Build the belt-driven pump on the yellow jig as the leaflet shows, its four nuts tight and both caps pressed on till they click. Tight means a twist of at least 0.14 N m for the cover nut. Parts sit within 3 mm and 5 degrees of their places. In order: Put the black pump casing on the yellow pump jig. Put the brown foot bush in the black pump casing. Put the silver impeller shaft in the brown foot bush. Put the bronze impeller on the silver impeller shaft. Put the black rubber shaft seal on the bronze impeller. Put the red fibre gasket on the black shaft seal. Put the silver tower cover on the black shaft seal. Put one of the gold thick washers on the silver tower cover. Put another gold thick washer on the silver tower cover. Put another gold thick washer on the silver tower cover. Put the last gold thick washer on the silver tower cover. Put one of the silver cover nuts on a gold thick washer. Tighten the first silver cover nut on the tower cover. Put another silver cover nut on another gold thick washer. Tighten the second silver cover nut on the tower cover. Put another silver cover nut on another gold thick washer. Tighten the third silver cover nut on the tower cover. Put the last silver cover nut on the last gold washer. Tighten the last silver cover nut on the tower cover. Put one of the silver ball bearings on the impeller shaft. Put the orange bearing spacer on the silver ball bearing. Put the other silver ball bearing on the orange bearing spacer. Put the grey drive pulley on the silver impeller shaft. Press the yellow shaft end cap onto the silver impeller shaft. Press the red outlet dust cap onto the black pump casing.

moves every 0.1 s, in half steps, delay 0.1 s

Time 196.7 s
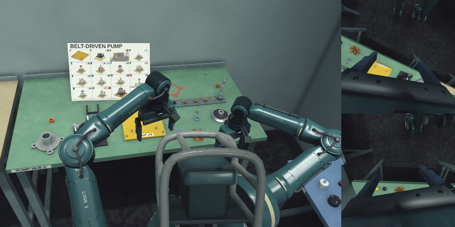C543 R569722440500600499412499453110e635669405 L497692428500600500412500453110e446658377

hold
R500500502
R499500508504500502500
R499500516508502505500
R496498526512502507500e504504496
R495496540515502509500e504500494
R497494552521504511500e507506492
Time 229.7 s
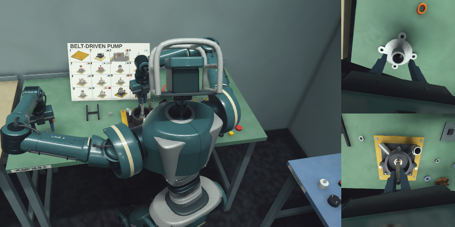C543 R479737519500600500588500547012e551672542 L374754480500600500592500540059e389682408

R500504500500500500508
hold
hold
hold
hold
R500488500
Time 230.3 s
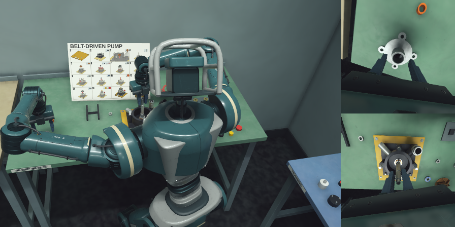C543 R479738519500600500588500547020e550672543 L374754480500600500592500540059e389682408

R500476500
R500460500
R504446499500498502500
R519428495495480503500
R538426489491458505521
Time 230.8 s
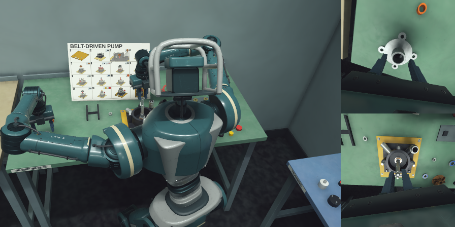C543 R480728519499600500587501549020e552669542 L374754480500600500592500540059e389682408

R563464483489440506500
R582512477486428510500
R586540478486424512500e598548508
R582548479488424514500
R576548479490424517500
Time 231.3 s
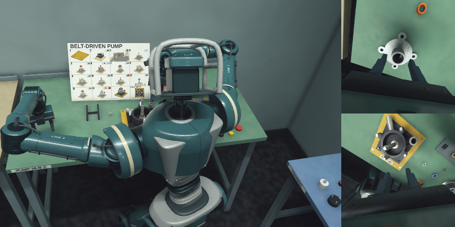C543 R499726514494599487544514589041e572674543 L374754480500600500592500540059e389682408

R574548478491424519500
R574546480491424523500
R574546480490426525500
R574546480492426525500
R576548481494426527500
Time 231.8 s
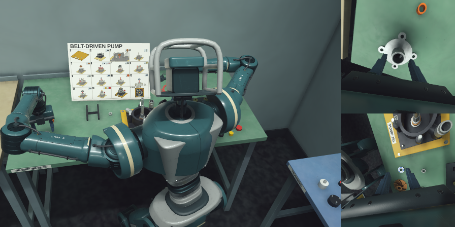C543 R516737509488596473481524595041e597688538 L374754480500600500592500540059e389682408

R578548479495428532500
R580548479495430532500
R578546479497434532500
R571544482498442530500
R561538484499456524500
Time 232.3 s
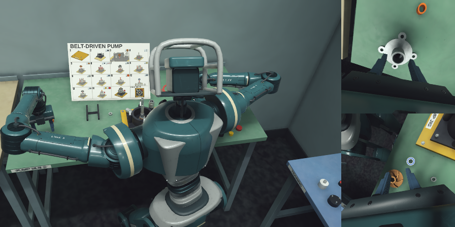C543 R539751503482589459419511557041e621695519 L374754480500600500592500540059e389682408

R548530489499466518500
R531520492500478512500
R519510497499488506500
R508504497
hold
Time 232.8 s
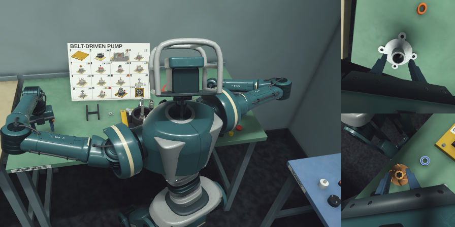C543 R548757501481586453407500538041e630694506 L374754480500600500592500540059e389682408

R500500500
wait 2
R500508500
R500514500
R500522500
R498528500502500500500
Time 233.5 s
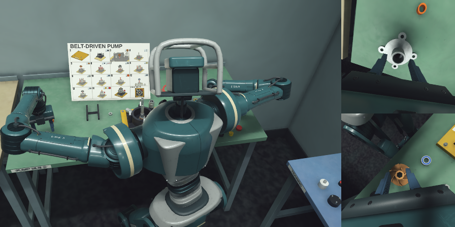C543 R548758501481586453407500538041e630694507 L374754480500600500592500540059e389682408

R498528498
R500524498
R502516500
R500508502
hold
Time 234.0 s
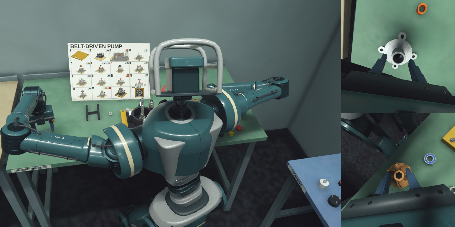C543 R548764501481587454407499538041e629695508 L374754480500600500592500540059e389682408

R500500500
R500500500500500500478
hold
hold
hold
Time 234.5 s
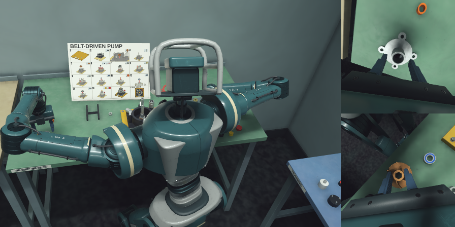C543 R548765501481587454407499538029e629695509 L374754480500600500592500540059e389682408

hold
hold
R500490500
R498474500
R488454502
R471436508500498500500
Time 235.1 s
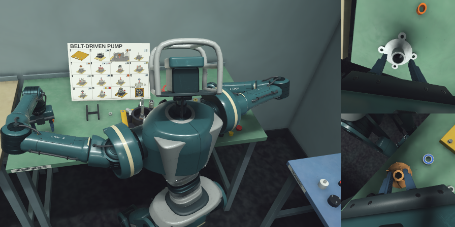C543 R548762501481587454407500538029e629694508 L374754480500600500592500540059e389682408

R443424514
R416418520
R402422524498498500500e415490597 Le500500498
R397426526498496502500
R397430526
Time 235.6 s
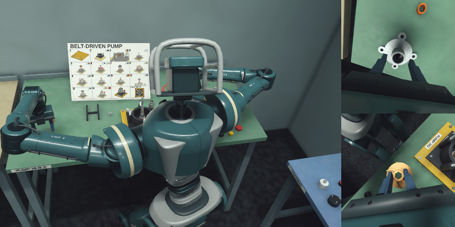C543 R529742506483587453407501536029e616695524 L374754480500600500592500540059e389682408

R398430524500498502500
R398430524
R397430526500498502500
R397430526500496502500e394460533
R397434526
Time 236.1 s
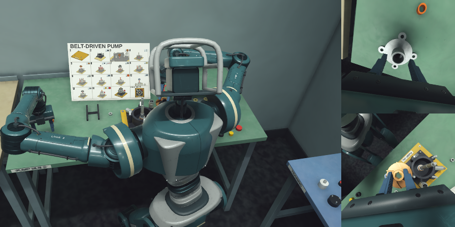C543 R502723512484587453406500533029e588687542 L374754480500600500592500540059e389682408

R402452524
R414476522500498500500
R439508516
R466530509
R487530506
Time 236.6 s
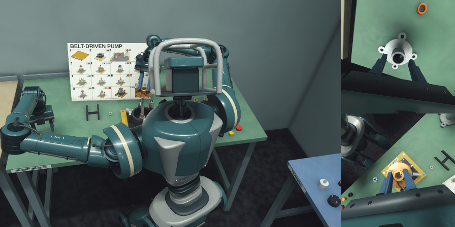C543 R480717517485587452405501531029e564681546 L374754480500600500592500540059e389682408

R497518504
R500508500
hold
hold
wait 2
R500502500
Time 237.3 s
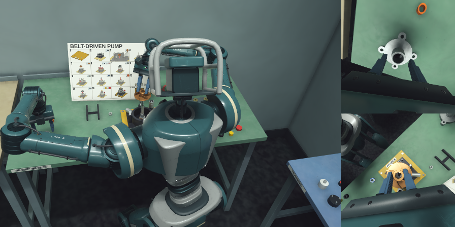C543 R479720518485587453405500531029e562683546 L374754480500600500592500540059e389682408

R500506498502498500500
R500506498
R500504498
R500504500
R500508500
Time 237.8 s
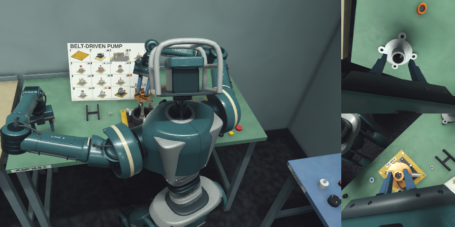C543 R479722517485587453405500530029e562684546 L374754480500600500592500540059e389682408

R500514500
R500518500
R500522500
R500524500
R502528500
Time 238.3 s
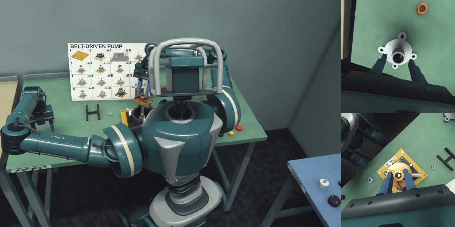C543 R479727517485587453405500530029e562686546 L374754480500600500592500540059e389682408

R502528500
R500526500e504506501
R500526500
R500526500
R500528500
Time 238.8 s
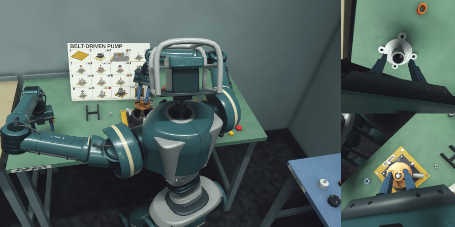C543 R479734517485587453405500530029e563689546 L374754480500600500592500540059e389682408

R500528500
R500528500
R502526502
R500526500
R500524500
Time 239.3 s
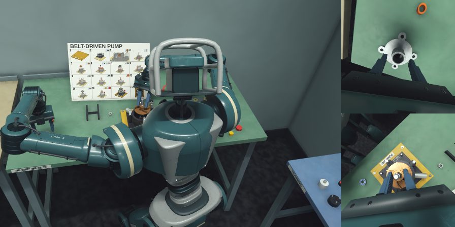C543 R479742517485587453405500530029e563693547 L374754480500600500592500540059e389682408

R500520500
R500514500
R500510500
hold
hold
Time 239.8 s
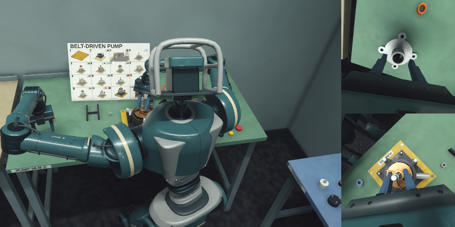C543 R479747517485587453405500530029e563695547 L374754480500600500592500540059e389682408

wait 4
R500502500
R500504500500502500500
R500506500
R500508500
R500510500
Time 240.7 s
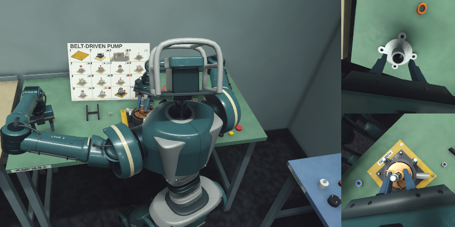C543 R479747517484587453405500531029e563696547 L374754480500600500592500540059e389682408

R500510500
R500508500
R500508500
R500510500
R500510500
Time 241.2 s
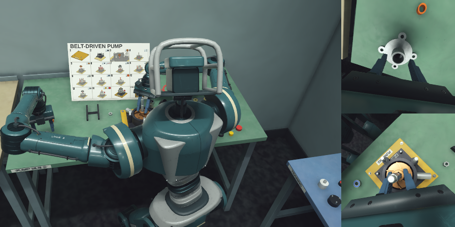C543 R479750517484587453405500531029e563697547 L374754480500600500592500540059e389682408

R500508500
R500508500
R500508500
R500506500500500500510
hold
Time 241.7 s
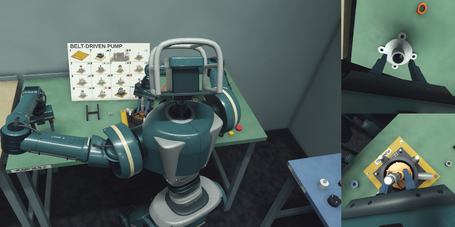C543 R479753517484587453405500531029e563698547 L374754480500600500592500540059e389682408

hold
hold
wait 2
R500490500
R500476500
R500460500e500474502
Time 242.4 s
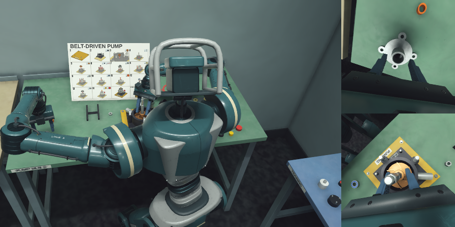C543 R479752517484587453405500531039e563698547 L374754480500600500592500540059e389682408

R500446502
R504430517
R516422533500500500503
R550438544500504500500
R585466544500510498500
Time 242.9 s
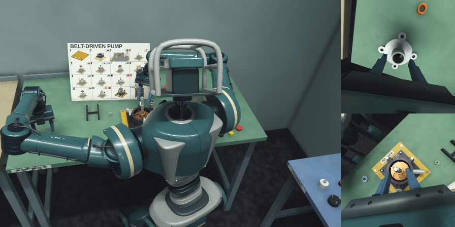C543 R481735522484587454405499532042e565691547 L374754480500600500592500540059e389683408

R608494536502514498500e614494480
R616512521502518498500
R619524505502520498500
R618532495503522496500
R615534484501524496500
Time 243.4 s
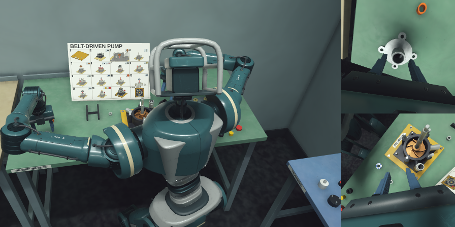C543 R511736528478588458411500546042e594691540 L374754480500600500592500540059e389682408

R613536476500524498500
R611540470500522498500
R608542465500522498500
R606542463500522500500
R607542459500520500500
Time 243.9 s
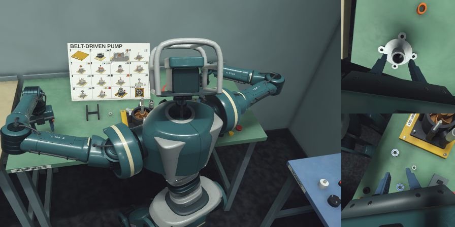C543 R540747521470589465424500565042e624694515 L374754480500600500592500540059e389682408

R605542456500518500500e561500359
R603542456498514498500e544498361 Le500502500
R597536457e528494377
R587530460e513488397
R568524465
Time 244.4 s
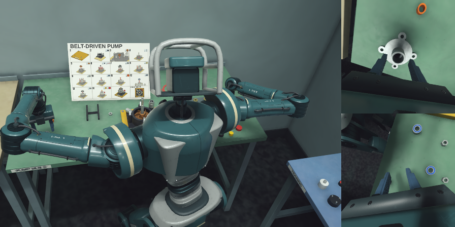C543 R565756511465588468432500573042e639694479 L374753480500600500592500540059e389682408

R551518471
R531510480
R518506486
hold
R502500498
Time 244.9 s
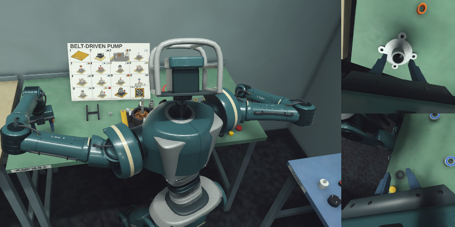C543 R577761504466588468432500573042e639691464 L374754480500600500592500540059e389682408

hold
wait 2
R500508502
R500516502
R500524502
R500528502
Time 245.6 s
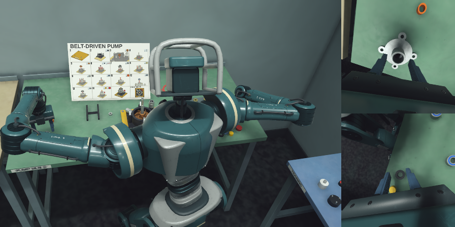C543 R577762504466588468432500573042e639691465 L374754480500600500592500540059e389682408

R500528502
R500524502e501510508
R500516500
R500508500
hold
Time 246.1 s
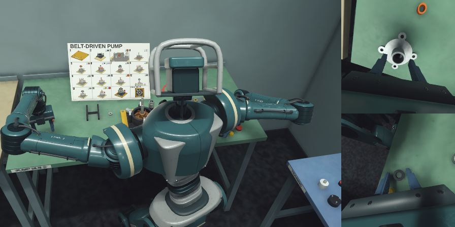C543 R577769505466588468432500573042e640692467 L374754480500600500592500540059e389683408

hold
R500500500500500500477
hold
hold
hold
hold
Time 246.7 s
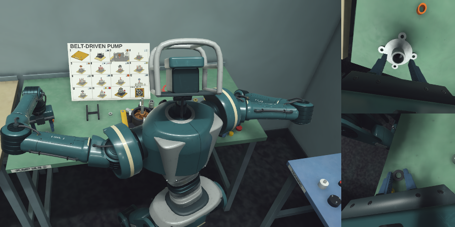C543 R577769505466588468432500573030e640692468 L374754480500600500592500540059e389683408

hold
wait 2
R500490500
R498476500
R486460502502494500500
R469448504502488500500
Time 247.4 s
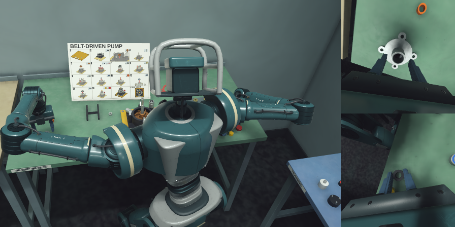C543 R577766505466588468432500573029e639692467 L374754480500600500592500540059e389683408

R438440509502480498500
R413440514502472498500
R399448514502466498500
R393452513502462498500
R391454515500462500500
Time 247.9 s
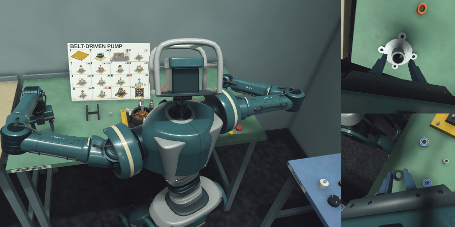C543 R557751507476590463416500554029e637693487 L374754480499600500592500540059e389683408

R391456515500462502500
R391456515498462502500
R393456513498462502500e379484626 Le500500502
R391454513496464501500
R393454513496468501500
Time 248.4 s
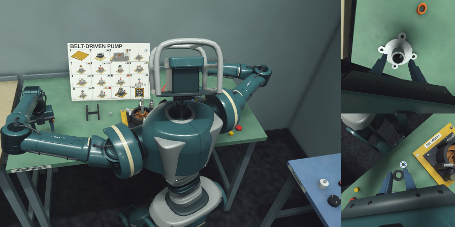C543 R528739511491590457402501521029e612693528 L374754480499600500592500540059e389682408

R393456513496474501500
R393456515498480502500
R391458515
R391460515e392470519
R399468514500500502500
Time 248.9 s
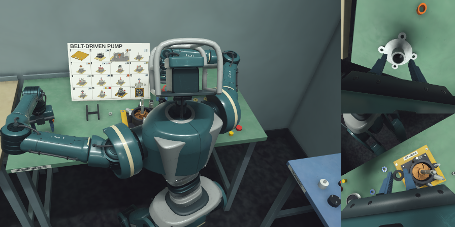C543 R499727514499588453400501503029e578688545 L374754480499600500592500540059e389682408

R411478514
R432494510
R450506509
R473512504
R490512503
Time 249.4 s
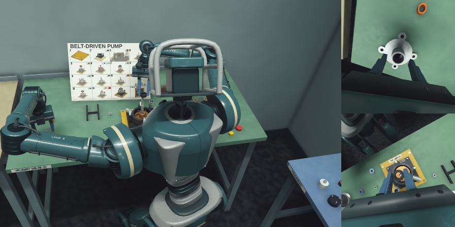C543 R481723517499588453400501503029e556684546 L374754480500600500592500540059e389683408

hold
hold
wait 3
R500502502
R500504502502500500500
R500504502
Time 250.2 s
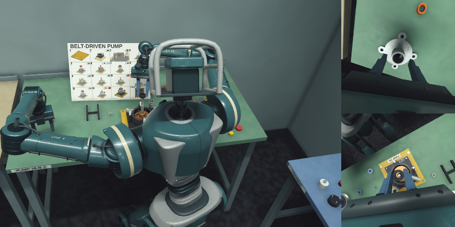C543 R479725517499588453400500504029e555685546 L374754480500600500592500540059e389683408

R500504500
R500506500
R502510500
R502514500
R500520500
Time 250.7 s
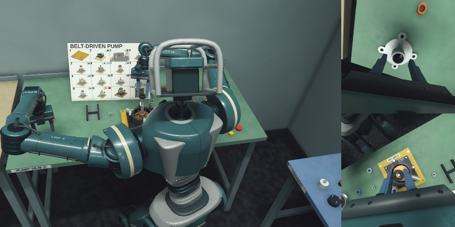C543 R479726517498589454400500504029e556686546 L374754480500600500592500540059e389683408

R500526500
R500528500
R500530500
R500530500
R500530500
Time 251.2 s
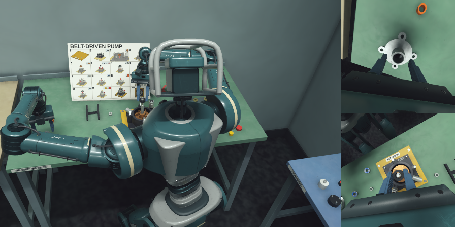C543 R479732517498589454400500503029e556689546 L374754480500600500592500540059e389683408

R500530500
R500530500
R500528500
R500532500
R500530500e500506500
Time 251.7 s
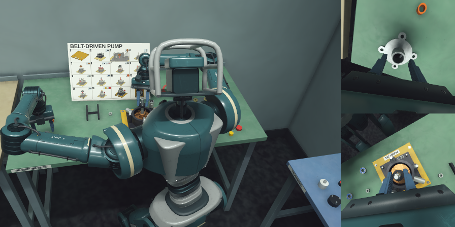C543 R479741517498589454400500504029e556693546 L374754480500600500592500540059e389683408

R500530500
R500528500
R500526500
R500522500
R500516500
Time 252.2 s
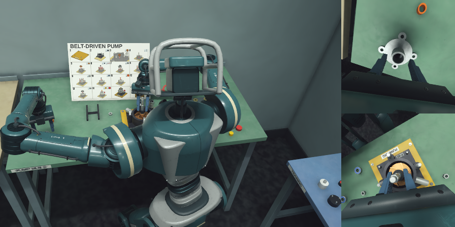C543 R479749517498589454400500504029e556696546 L374754480500600500592500540059e389682408

R500510500500500500510
R500504500500500500509
R500502500
hold
hold
hold
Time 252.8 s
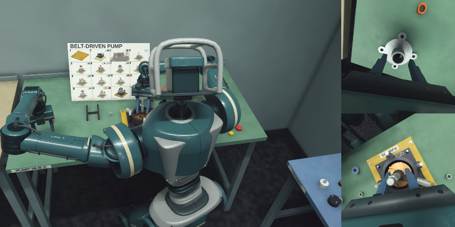C543 R479751517498589454400500503038e556697546 L374754480500600500592500540059e389682408

R500488500
R502474502
R505456509507504497500
R511442522511508495540
R526446556517514492540
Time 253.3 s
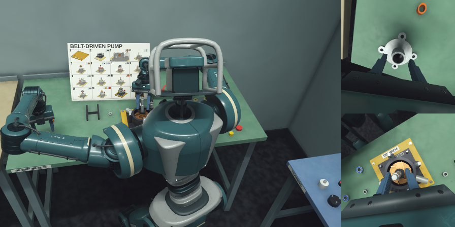C543 R480745519499590456400501506038e556694546 L374754480500600500592500540059e389682408

R544464589523518491540
R555488609527522492540e551466497
R557506613529524492540e547478497
R557514613531524492540e543488496
R557516613531524492533
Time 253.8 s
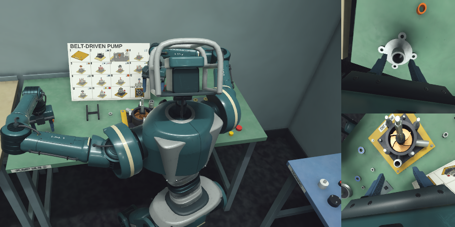C543 R491739541499597476403504522077e567686546 L374754480500600500592500540059e389682408

R557516613529524496500
R558518613525522497500
R557518609516514498500
R556520605508506499500
R554530603504502499500
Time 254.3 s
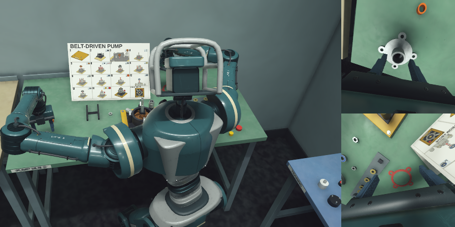C543 R507744574500600499409500542110e576686545 L374754480500600500592500540059e389682408

R551542594
R533556563
R514564528
R503558508
R500546502
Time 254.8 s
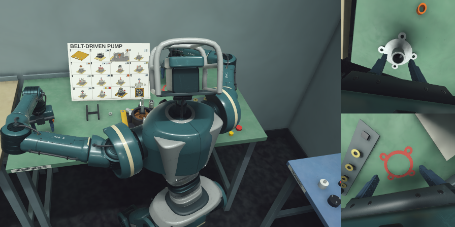C543 R516755591500600500409500543110e576692545 L374754480500600500592500540059e389682408

R498528500
R498516498
hold
R500502500
hold
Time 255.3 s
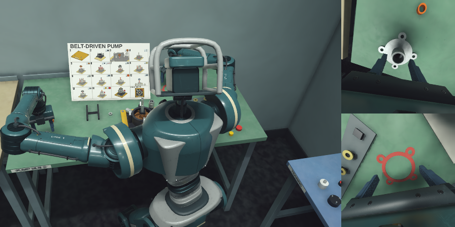C543 R516763591500600500409500542110e575695546 L374754480500600500592500540059e389682408

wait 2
R500506500
R500516502e496498501
R500526502
R500530502
R500530502
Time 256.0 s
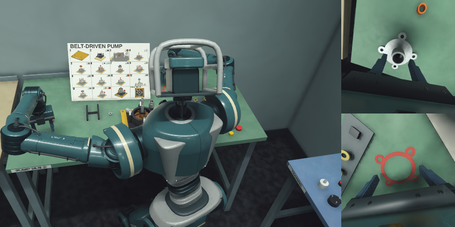C543 R516766591500600500409500542110e574696546 L374754480500600500592500540059e389683408

R500526502
R500516500
R500510500
hold
hold
